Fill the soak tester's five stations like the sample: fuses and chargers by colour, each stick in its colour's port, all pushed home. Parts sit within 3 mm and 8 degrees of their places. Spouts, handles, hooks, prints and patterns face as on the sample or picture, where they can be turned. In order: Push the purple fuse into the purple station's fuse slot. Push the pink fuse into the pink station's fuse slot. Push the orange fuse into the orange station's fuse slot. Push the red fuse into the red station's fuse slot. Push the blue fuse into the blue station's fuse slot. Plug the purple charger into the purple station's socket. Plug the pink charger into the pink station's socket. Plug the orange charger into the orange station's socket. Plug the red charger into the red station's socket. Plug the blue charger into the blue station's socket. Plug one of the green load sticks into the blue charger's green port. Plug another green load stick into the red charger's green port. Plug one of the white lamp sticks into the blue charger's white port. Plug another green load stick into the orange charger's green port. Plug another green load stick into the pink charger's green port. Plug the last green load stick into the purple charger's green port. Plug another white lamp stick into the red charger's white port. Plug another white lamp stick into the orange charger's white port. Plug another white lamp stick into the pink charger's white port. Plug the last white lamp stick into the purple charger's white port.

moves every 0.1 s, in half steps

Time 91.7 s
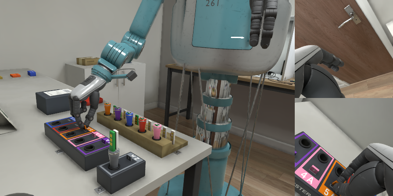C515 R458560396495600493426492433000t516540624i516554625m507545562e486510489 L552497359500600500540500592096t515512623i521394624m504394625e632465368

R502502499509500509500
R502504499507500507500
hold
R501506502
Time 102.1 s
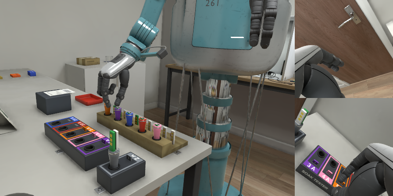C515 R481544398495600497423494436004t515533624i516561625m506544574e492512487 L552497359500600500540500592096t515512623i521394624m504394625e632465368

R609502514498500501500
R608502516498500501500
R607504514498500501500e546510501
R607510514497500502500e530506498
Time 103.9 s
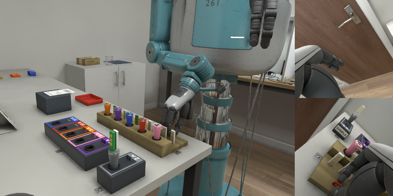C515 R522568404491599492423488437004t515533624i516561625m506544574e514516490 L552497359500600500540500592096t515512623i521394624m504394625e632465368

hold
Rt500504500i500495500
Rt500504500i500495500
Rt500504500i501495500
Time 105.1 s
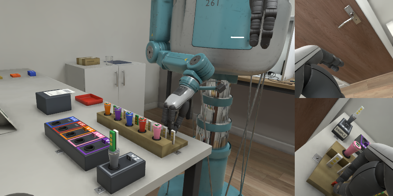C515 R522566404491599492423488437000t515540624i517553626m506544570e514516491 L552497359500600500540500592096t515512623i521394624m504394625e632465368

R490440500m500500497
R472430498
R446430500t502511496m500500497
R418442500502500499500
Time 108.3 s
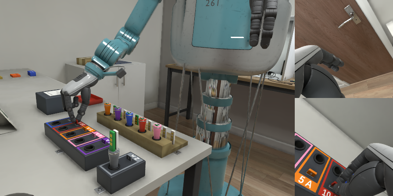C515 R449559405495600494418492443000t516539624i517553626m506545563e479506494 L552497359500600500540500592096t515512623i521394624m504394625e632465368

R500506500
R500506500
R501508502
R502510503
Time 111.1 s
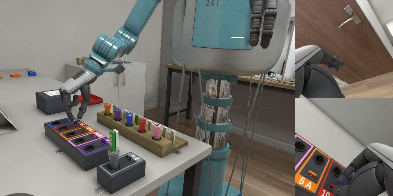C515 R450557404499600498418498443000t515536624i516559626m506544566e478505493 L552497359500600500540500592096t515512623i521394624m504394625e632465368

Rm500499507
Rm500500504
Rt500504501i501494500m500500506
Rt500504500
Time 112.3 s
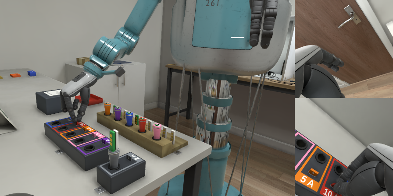C515 R450559405498600498418498443000t515541624i517552626m506543570e478506493 L552497359500600500540500592096t515512623i521394624m504394625e632465368

R502518503t501506498i501493498
R504522505
R504524505
hold
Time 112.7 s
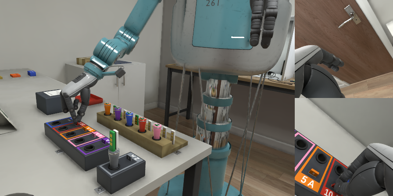C515 R450560404498600497418496444000t514542624i517550625m506543568e478505493 L552497359500600500540500592096t515512623i521394624m504394625e632465368

hold
R502514503i501495498
R501506502t501502499i500499499m500500501
R500502500t501496500i499506500m500500504
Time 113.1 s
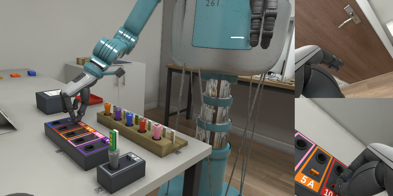C515 R450559404498600498418498443000t514541624i517551625m506543569e478505492 L552498359500600500540500592096t515512623i521394624m504394625e632465368

R499500498t501492500i499509500m500500506
Rt501492501i499509500
R500496500t500494501
R500484500
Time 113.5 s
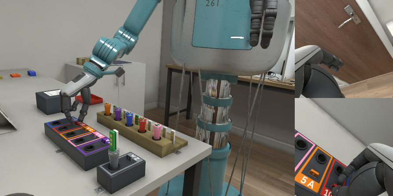C515 R450559404499600499418498443003t515533624i516560625m506543574e478505492 L552497359500600500540500592096t515512623i521394624m504394625e632465368

R500470500t500499500
R504452502
R511438512498498501500
R530442535
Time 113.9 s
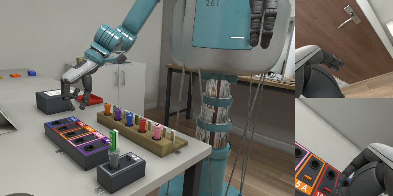C515 R452548406498600497418497443004t515533624i516560625m506543574e476504494 L551497359500600500540500592096t515512623i521394624m504394625e632465368

R550458558500498503500
R564478575498498504500e512490578
R569492581
R573500583498496501500
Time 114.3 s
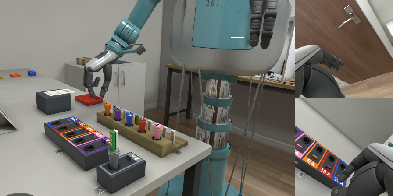C515 R465544421496600496419494442004t515533624i516560625m506543574e478502509 L552497359500600500540500592096t515512623i521394624m504394625e632465368

R573504583498496501500
R572510581500496503500
R568518577498498504500e537474575
R556538563498498504500
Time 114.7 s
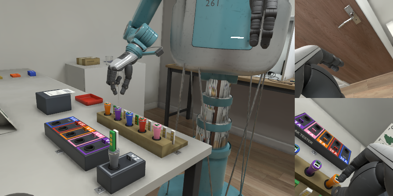C515 R479546438493600494421491440004t515533624i516560625m506543574e486497526 L552497359500600500540500592096t515512623i521394624m504394625e632465368

R542558548
R528568532498496501500
R516568518
R506562508498498501500
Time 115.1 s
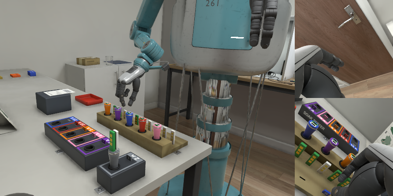C515 R484560444492599493422490438004t515533624i516560625m506543574e492496533 L552497359500600500540500592096t515512623i521394624m504394625e632465368

R502552503500498503500
R500536500
R500524500
R500512500
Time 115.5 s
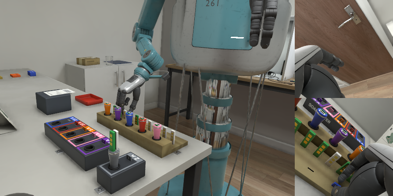C515 R484567444491599493423489438004t515533624i516560625m506543574e495498532 L552497359500600500540500592096t515512623i521394624m504394625e632465368

R500506500
Re493498497
hold
hold
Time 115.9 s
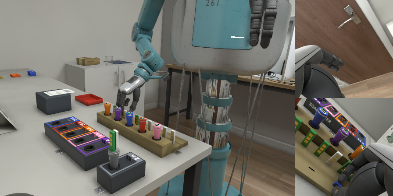C515 R484568444491599493423489438004t515533624i516560625m506543574e495497531 L551497359500600500540500592096t515512623i521394624m504394625e632465368

hold
Rt500505500i500497500
hold
Rt500503500i500497500
Rt500499500i501496501
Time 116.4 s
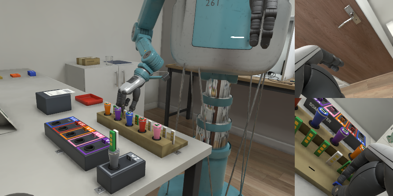C515 R485567444491599493423489438001t515535625i516558625m506543574e495497531 L552497359500600500540500592096t515512623i521394624m504394625e632465368

hold
Ri501495500
Rt500504499i500497499
Rt501509498i501493498m500500498
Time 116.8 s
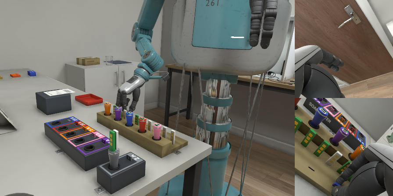C515 R484568444491599493423489438000t515534625i517554626m506543574e495497531 L552497359500600500540500592096t515512623i521394624m504394625e632465368

R500492500t501511497i501493497m500500497
R500478500t501509498i501494498m500500497
R496456498t500507498i501493497m500500497
R491434494t500508498i501492497m500500497
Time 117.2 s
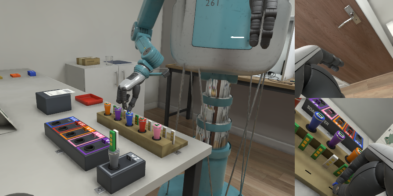C515 R484564444491599493422489438000t515538624i517553625m506544571e494496532 L552497359500600500540500592096t515512623i521394624m504394625e632465368

R475424483t500509497i501491496m500500497e465488496
R453424465500502500500t501510497i502490496m500500497e448494476
R430442447502502499500t501511497i502489496m500500497
R414470436
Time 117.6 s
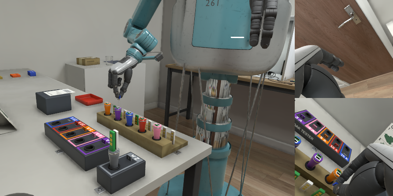C515 R475548437492599493422489439000t515538624i517552625m507544567e484495528 L552497359500600500540500592096t515512623i521394624m504394625e632465368

R405490431502500499500m500500497
R402498430500502497500
R405498433500502497500e451502432
R411500436503502498500t502510496m500501498e455500434
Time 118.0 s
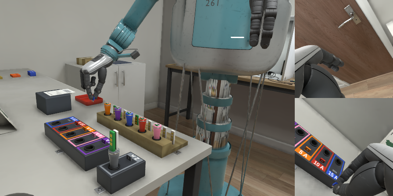C515 R455547423493600494421491439000t515539624i517552625m507544564e474496514 L552497359500600500540500592096t515512623i521394624m504394625e632465368

R423506445
R442520458
R464534474500500500500
R481544487
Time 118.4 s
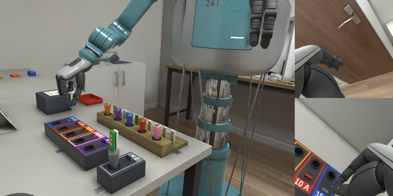C515 R443551414494600496421493439000t515538624i517552625m507545563e470498504 L552497359500600500540500592096t515512623i521394624m504394625e632465368

R493542493
R499534498
R500522500
hold
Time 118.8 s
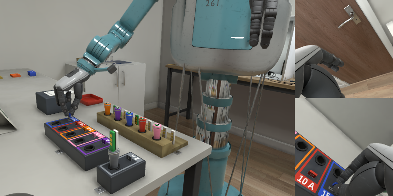C515 R441558413494600496421493439000t515538624i517552625m507545563e472500502 L552497359500600500540500592096t515512623i521394624m504394625e632465368

hold
hold
R498504501501506492500
R496508501505510486500
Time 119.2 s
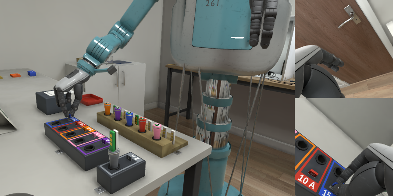C515 R442559413496600496420495440000t515538624i517552625m507545563e472500502 L552497359500600500540500592096t515512623i521394624m504394625e632465368

R496506501505508489500
R499504498
R500502500
hold
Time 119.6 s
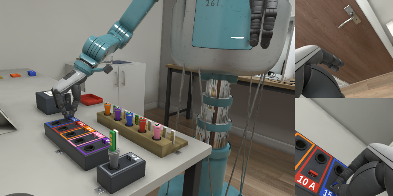C515 R441559413501600498418500443000t515539624i517552625m507545563e471500500 L552497359500600500540500592096t515512623i521394624m504394625e632465368

hold
R500504500
hold
R500506500
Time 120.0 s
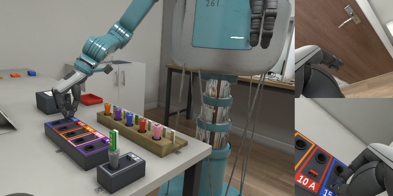C515 R441560413501600498418499443000t515539624i517552625m507545563e471500500 L552497359500600500540500592096t515512623i521394624m504394625e632465368

R500508500
R501510502
R501512504
hold
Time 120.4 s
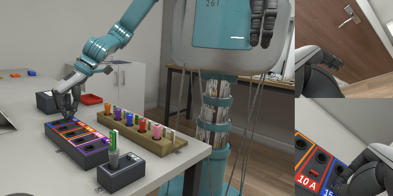C515 R441560413500600498418499443000t515539624i517552625m507545563e472500500 L552497359500600500540500592096t515512623i521394624m504394625e632465368

hold
hold
Rt502513496i502485494
R502510503t504523490i505475487m500500501
